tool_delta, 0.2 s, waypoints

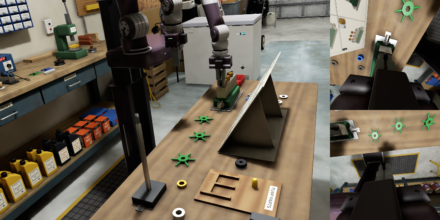R 16 307 1147, 0 100 0, -37 0 -93, 5. L 210 454 1270, 0 100 0, -93 0 37, 11. Base. Camera 1385, -4 40 91, 99 11 0

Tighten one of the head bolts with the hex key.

R500500500501500498495 L501500500500500610490 B500501500
